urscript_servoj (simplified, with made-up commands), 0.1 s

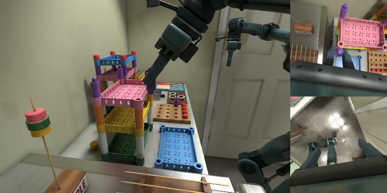R joints 111 72 -96 126 -76 98 -126, 347 -288 233, 0 0 -100, 0 -100 0, 110. L joints 114 80 -98 106 -102 76 37, 505 439 292, 56 10 -82, 18 -98 0, 21. Torso joints 341. Base. Camera 348 751 379, 45 -82 -36, -88 -48 -2
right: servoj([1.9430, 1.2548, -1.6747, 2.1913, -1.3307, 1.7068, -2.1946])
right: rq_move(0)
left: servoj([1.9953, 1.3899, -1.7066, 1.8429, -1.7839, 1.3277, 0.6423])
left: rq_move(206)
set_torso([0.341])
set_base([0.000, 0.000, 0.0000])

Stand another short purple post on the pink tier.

right: servoj([1.9423, 1.2541, -1.6752, 2.1897, -1.3311, 1.7063, -2.1956])
left: servoj([1.9846, 1.3666, -1.7079, 1.8142, -1.7846, 1.3155, 0.6394])
left: rq_move(254)
set_base([0.000, 0.000, 0.0001])
